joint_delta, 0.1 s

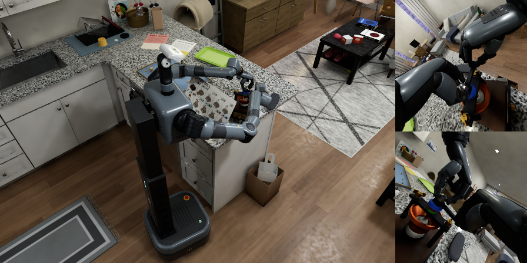R joints 61 27 -60 72 91 -18 -27, 708 109 212, 29 49 -82, 42 71 57, 0, tips 17 37 123, 24 49 123, 6 57 125, -14 43 56. L joints 45 49 -43 99 43 -69 41, 670 177 222, 0 0 -100, -99 16 0, 24, tips 19 -26 123, 25 -66 124, 6 -67 125, -13 -41 58. Torso joints 840. Base. Camera -353 -1154 1494, 31 63 -71, 89 -46 -2

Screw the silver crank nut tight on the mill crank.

R497497505494508499487500t501510497i500498499m500486492r500500500 L504478491494443455591498t499498500i500500500m500500500r500500500 B500500500
